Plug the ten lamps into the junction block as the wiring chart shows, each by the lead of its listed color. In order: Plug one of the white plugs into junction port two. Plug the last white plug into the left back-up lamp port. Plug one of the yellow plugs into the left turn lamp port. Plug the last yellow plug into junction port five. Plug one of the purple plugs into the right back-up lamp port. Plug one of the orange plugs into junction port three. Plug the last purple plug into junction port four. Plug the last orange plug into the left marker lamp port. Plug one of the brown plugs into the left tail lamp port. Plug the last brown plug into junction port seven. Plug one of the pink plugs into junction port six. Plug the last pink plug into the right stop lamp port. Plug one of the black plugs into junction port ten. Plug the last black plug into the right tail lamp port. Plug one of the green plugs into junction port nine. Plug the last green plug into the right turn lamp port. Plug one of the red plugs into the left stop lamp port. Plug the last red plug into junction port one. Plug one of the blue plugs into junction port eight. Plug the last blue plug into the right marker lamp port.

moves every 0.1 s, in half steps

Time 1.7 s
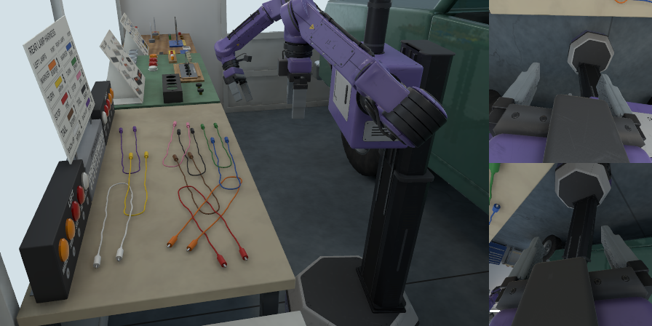C527 R500635648537581454542530586094e547542663 L531587491500600500497500600094e579569432

R499496414485514495500e549580613
R500490423488508503500e552592606
R506494433489500513500e554604598
R516504446491488524500e557614587
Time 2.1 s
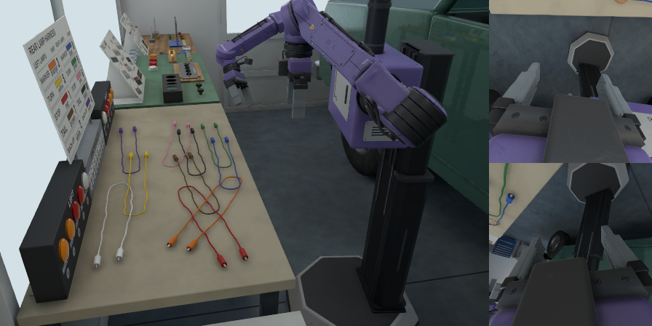C527 R500635635534578447544537582094e555556681 L531587491500600500497500600094e579569432

R523516460495478534500e562618575
R525524480499472545500e568614562
R522524501504470553500e575608551
R514518520511474561500e589596542
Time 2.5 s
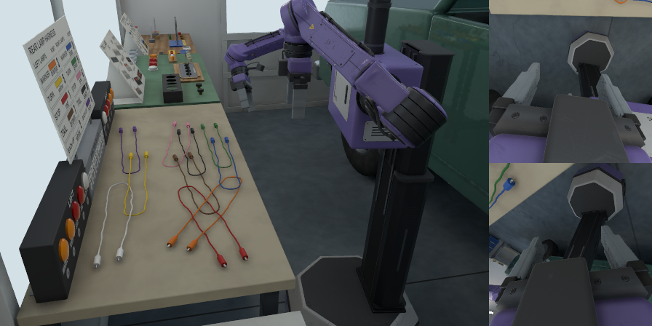C527 R504638632521585452519545587094e566575693 L531587491500600500497500600094e579569432

R506508541519480563500e594584532
R497498558527488563500e595574522
R492488572532494560500e596558512 Le500500500
R491480582536500555500e596540508
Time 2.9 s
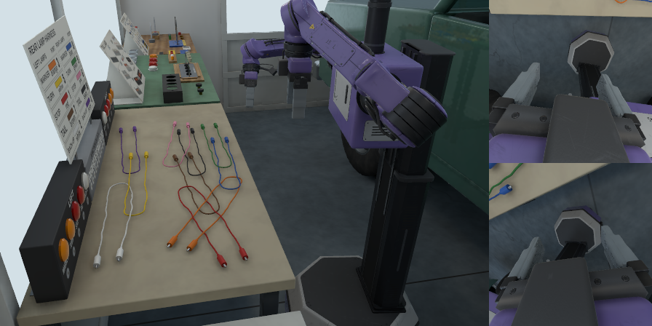C527 R504638641491593465498535594094e582588697 L531587491500600500497500600094e579569432

R494472590537504550500e588528498
R495466589537506543500e582516497
R498464583536506537500e571510494
R503466571534508529500e559506493
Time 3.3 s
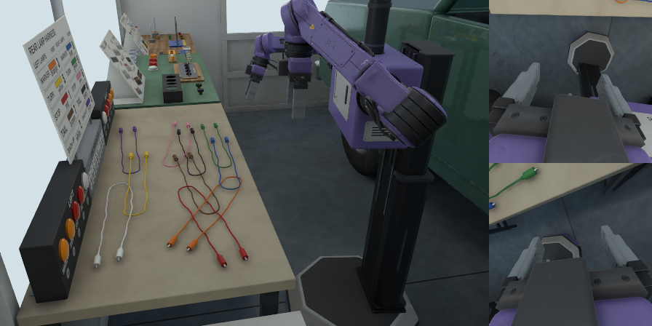C527 R504633656467593486495513599094e597592697 L531587491500600500497500600094e579569432

R505470558528506523500e549506492
R504476542522506517500e536498494
R503484528513504511500e523498495
hold
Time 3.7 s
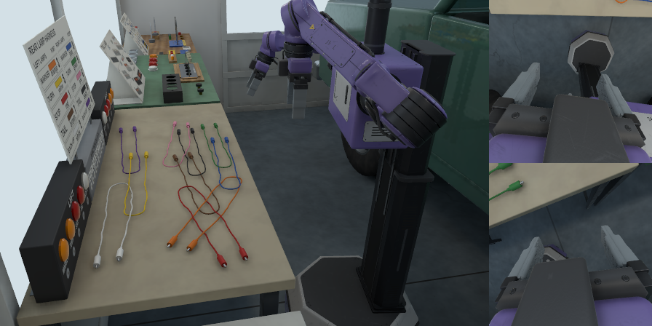C527 R504629663458591498498501600094e604593696 L531587491500600500497500600094e579569432

hold
hold
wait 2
L496508498503500501500
L489520493505498501500
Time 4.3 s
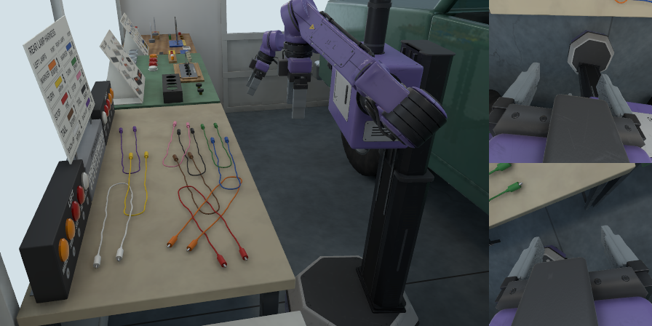C527 R504629664458591499498500600094e604593696 L531587491500600501497499600094e579569432

L477538488511496503500
L468554482515496505500
L458570476518494510500
L450582467517494516500
